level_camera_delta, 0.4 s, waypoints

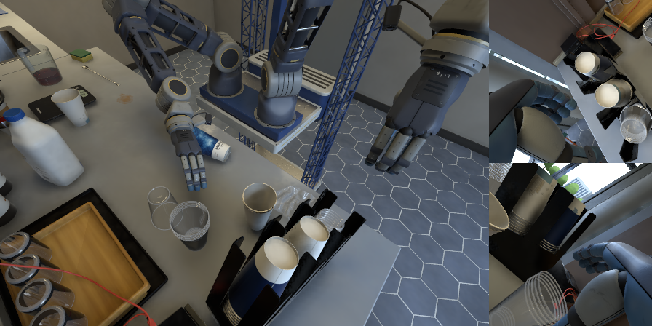R -102 459 348, 8 85 -52, 38 -51 -77, 81, tips 13 -16 100, 18 95 101, 3 95 102, -10 96 99. L 210 242 250, 7 99 13, 56 -14 81, 50, tips 12 -8 104, 18 -71 105, 3 -71 105, -11 -71 102. Camera 637, 2 75 66, 100 -3 0

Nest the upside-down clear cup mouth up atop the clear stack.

R457500498520504453500t500500500i500500500m500500500r500499500 L500500500500500500501t500500500i500500500m501500500r500500500
